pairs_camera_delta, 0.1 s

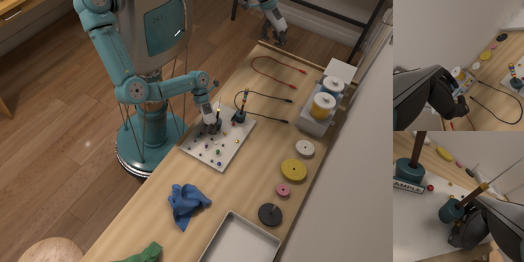R 48 -8 1402, -5 59 81, 38 76 -53, 11, tips 18 28 107, 18 66 108, 6 43 74. L 286 -334 1289, -5 59 81, -75 -56 36, 12, tips 17 -28 107, 18 -66 108, 6 -43 74. Base. Camera 1133, 5 -59 -81

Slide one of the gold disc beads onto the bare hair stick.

R: position x=+0 y=+1 z=+1 grip=-1 thumb thumb_x=+0 thumb_y=+0 thumb_z=+0 index index_x=+0 index_y=+0 index_z=+0 middle middle_x=+0 middle_y=+0 middle_z=+0 | L: position x=+0 y=+0 z=+0 thumb thumb_x=-1 thumb_y=+0 thumb_z=-1 index index_x=+0 index_y=+0 index_z=+0 middle middle_x=+0 middle_y=+0 middle_z=+0 | base forward=+0 left=+0 turn_left=+0.0
